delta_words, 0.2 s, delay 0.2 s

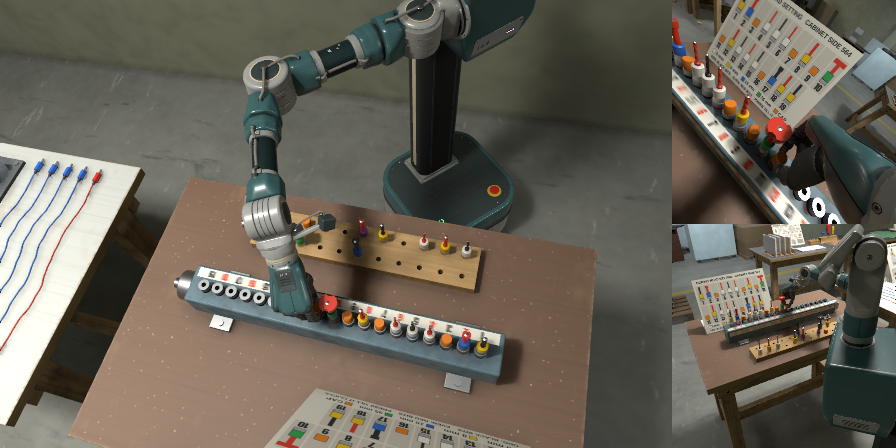R -172 970 344, 17 99 0, 7 -1 -100, 5, tips 15 33 124, 15 63 125, 7 45 63, -10 43 56, -22 42 51. Base. Camera 1874, -12 87 47, 99 13 0

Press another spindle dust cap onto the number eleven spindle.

R down 13 away 1 tipaway 0 close 5t503526489i505475489m500500500r500500500l501499501 B500500500
